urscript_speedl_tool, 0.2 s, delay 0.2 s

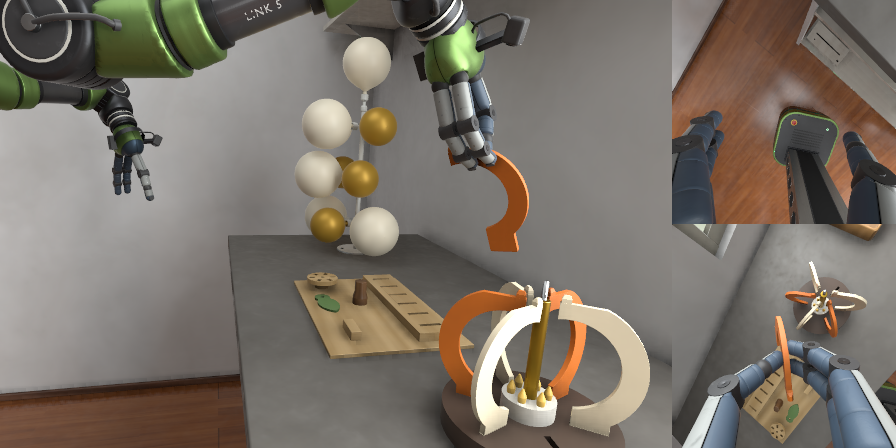R 172 10 534, 37 93 -1, -60 24 -77, 0, tips 0 -7 145, 12 10 146, -12 9 146. L -470 152 1063, 9 99 6, 73 -2 -68, 126, tips 0 75 145, 12 -74 147, -12 -74 147. Camera 1098, 1 19 98, 100 -5 0

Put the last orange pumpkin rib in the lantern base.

speedl(in_tool([0.217, 0.153, 0.024, -0.11, 0.01, 0.82]), a=5) # right
rq_move(255) # right
set_thumb([0.000, 0.000, 0.000]) # right
set_index([0.000, 0.000, 0.000]) # right
set_middle([0.000, 0.000, 0.000]) # right
speedl(in_tool([0.001, 0.001, 0.000, 0.00, 0.00, 0.00]), a=5) # left
rq_move(0) # left
set_thumb([0.000, 0.000, 0.000]) # left
set_index([0.000, 0.000, 0.000]) # left
set_middle([0.000, 0.000, 0.000]) # left
